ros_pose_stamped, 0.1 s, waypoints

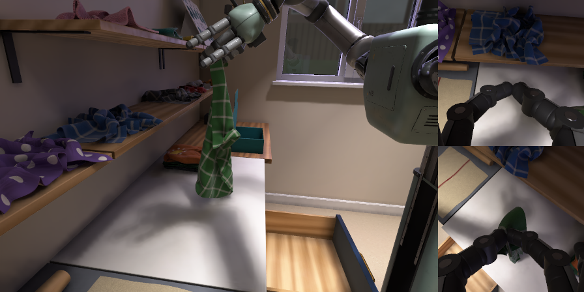R 587 -54 1269, 47 47 -74, 71 -70 1, 0, tips 0 -13 142, 23 89 140, 0 1 146, -23 78 145. L 590 173 1274, 79 0 -61, 0 -100 0, 0, tips 0 10 144, 23 -94 136, 0 -5 146, -23 -94 136. Base. Camera 445 797 1268, 16 -93 -32, -98 -18 2
right_pose: {position: {x: 0.5866, y: -0.0543, z: 1.2695}, orientation: {x: -0.860, y: -0.362, z: -0.331, w: 0.136}}
right_gripper: {position: 0.0000}
right_thumb: {thumb_x: 0.0000, thumb_y: -0.0126, thumb_z: 0.1424}
right_index: {index_x: 0.0230, index_y: 0.0888, index_z: 0.1402}
right_middle: {middle_x: 0.0000, middle_y: 0.0008, middle_z: 0.1455}
right_ring: {ring_x: -0.0230, ring_y: 0.0777, ring_z: 0.1449}
left_pose: {position: {x: 0.5902, y: 0.1729, z: 1.2736}, orientation: {x: 0.898, y: 0.001, z: 0.441, w: 0.001}}
left_gripper: {position: 0.0000}
left_thumb: {thumb_x: 0.0000, thumb_y: 0.0097, thumb_z: 0.1442}
left_index: {index_x: 0.0230, index_y: -0.0942, index_z: 0.1363}
left_middle: {middle_x: 0.0000, middle_y: -0.0048, middle_z: 0.1461}
left_ring: {ring_x: -0.0230, ring_y: -0.0945, ring_z: 0.1362}
base: {forward: 0.0000, left: 0.0000, turn_left: 0.000}

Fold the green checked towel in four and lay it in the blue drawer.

right_pose: {position: {x: 0.5842, y: -0.0486, z: 1.2569}, orientation: {x: -0.860, y: -0.363, z: -0.331, w: 0.136}}
right_thumb: {thumb_x: 0.0000, thumb_y: 0.0136, thumb_z: 0.1272}
right_index: {index_x: 0.0230, index_y: 0.0886, index_z: 0.1402}
right_middle: {middle_x: 0.0000, middle_y: -0.0394, middle_z: 0.1088}
right_ring: {ring_x: -0.0230, ring_y: 0.0784, ring_z: 0.1443}
left_pose: {position: {x: 0.5892, y: 0.1772, z: 1.2572}, orientation: {x: 0.898, y: 0.001, z: 0.441, w: 0.001}}
left_gripper: {position: 0.0091}
left_thumb: {thumb_x: 0.0000, thumb_y: 0.0188, thumb_z: 0.1446}
left_index: {index_x: 0.0230, index_y: -0.0972, index_z: 0.1338}
left_middle: {middle_x: 0.0000, middle_y: -0.0143, middle_z: 0.1466}
left_ring: {ring_x: -0.0230, ring_y: -0.0985, ring_z: 0.1326}
